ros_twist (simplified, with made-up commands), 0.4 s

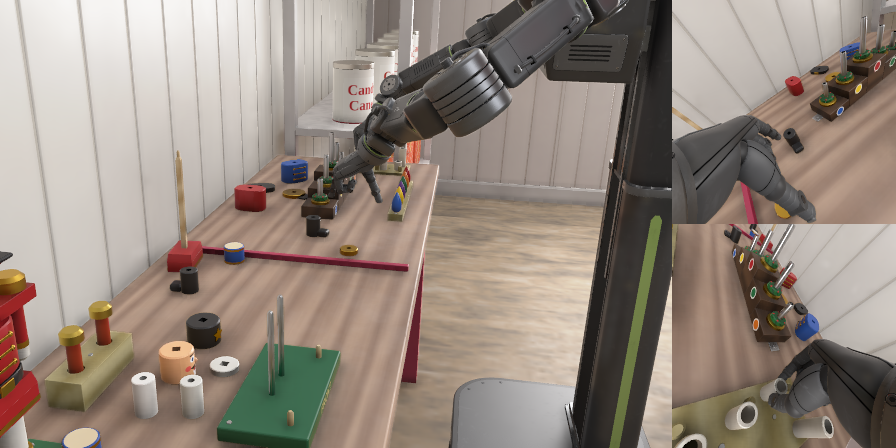R 511 -454 46, -1 0 -100, 76 65 -1, 8, tips 12 24 104, 13 53 105, 5 37 58, -8 34 52, -18 33 47. L 454 99 104, -6 -27 -96, -99 17 2, 61, tips 13 10 103, 12 -89 104, 5 -36 62, -8 -34 56, -18 -33 50. Base. Camera 249 1355 507, 18 -92 -34, -98 -19 1

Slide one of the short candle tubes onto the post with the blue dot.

right_twist: {linear: {x: -0.001, y: 0.003, z: 0.048}, angular: {x: 0.00, y: 0.00, z: 0.00}}
right_gripper: {position: 0.000}
right_thumb: {thumb_x: 0.000, thumb_y: 0.000, thumb_z: 0.000}
right_index: {index_x: 0.000, index_y: 0.000, index_z: 0.000}
right_middle: {middle_x: 0.000, middle_y: 0.000, middle_z: -0.004}
right_ring: {ring_x: 0.000, ring_y: 0.002, ring_z: -0.004}
right_little: {little_x: -0.001, little_y: 0.003, little_z: -0.003}
left_twist: {linear: {x: 0.000, y: 0.000, z: 0.000}, angular: {x: 0.00, y: 0.00, z: 0.00}}
left_gripper: {position: 0.061}
left_thumb: {thumb_x: 0.000, thumb_y: 0.000, thumb_z: 0.000}
left_index: {index_x: 0.000, index_y: 0.000, index_z: 0.000}
left_middle: {middle_x: 0.000, middle_y: 0.000, middle_z: 0.000}
left_ring: {ring_x: 0.000, ring_y: 0.000, ring_z: 0.000}
left_little: {little_x: 0.000, little_y: 0.000, little_z: 0.000}
cmd_vel: {linear: {x: 0.000, y: 0.000}, angular: {z: 0.000}}
